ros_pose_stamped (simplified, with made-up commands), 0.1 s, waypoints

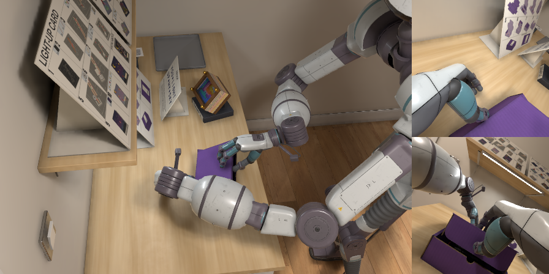R 605 48 931, 57 7 -82, 82 -1 57, 36, tips 21 31 153, 30 87 155, 5 86 155. L 776 40 857, -58 -46 -67, -82 38 44, 52, tips 22 -22 154, 29 -94 154, 6 -94 155. Base. Camera 775 1030 2063, -6 -70 -71, -100 8 1
right_pose: {position: {x: 0.6053, y: 0.0483, z: 0.9313}, orientation: {x: 0.671, y: 0.678, z: 0.236, w: 0.185}}
right_gripper: {position: 0.0356}
right_thumb: {thumb_x: 0.0211, thumb_y: 0.0306, thumb_z: 0.1534}
right_index: {index_x: 0.0298, index_y: 0.0868, index_z: 0.1550}
right_middle: {middle_x: 0.0055, middle_y: 0.0864, middle_z: 0.1546}
left_pose: {position: {x: 0.7760, y: 0.0403, z: 0.8568}, orientation: {x: 0.556, y: -0.726, z: 0.010, w: 0.405}}
left_gripper: {position: 0.0518}
left_thumb: {thumb_x: 0.0215, thumb_y: -0.0219, thumb_z: 0.1537}
left_index: {index_x: 0.0294, index_y: -0.0942, index_z: 0.1545}
left_middle: {middle_x: 0.0056, middle_y: -0.0940, middle_z: 0.1547}
base: {forward: 0.0000, left: 0.0000, turn_left: 0.000}

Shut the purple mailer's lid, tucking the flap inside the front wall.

right_pose: {position: {x: 0.5976, y: 0.0493, z: 0.9136}, orientation: {x: 0.652, y: 0.666, z: 0.273, w: 0.237}}
right_gripper: {position: 0.0207}
right_thumb: {thumb_x: 0.0212, thumb_y: 0.0321, thumb_z: 0.1538}
right_index: {index_x: 0.0298, index_y: 0.0843, index_z: 0.1549}
right_middle: {middle_x: 0.0065, middle_y: 0.0845, middle_z: 0.1538}
left_pose: {position: {x: 0.7757, y: 0.0402, z: 0.8555}, orientation: {x: 0.556, y: -0.726, z: 0.010, w: 0.405}}
left_gripper: {position: 0.0526}
left_thumb: {thumb_x: 0.0215, thumb_y: -0.0218, thumb_z: 0.1537}
left_index: {index_x: 0.0294, index_y: -0.0944, index_z: 0.1545}
left_middle: {middle_x: 0.0054, middle_y: -0.0945, middle_z: 0.1550}
base: {forward: -0.0001, left: -0.0001, turn_left: 0.000}
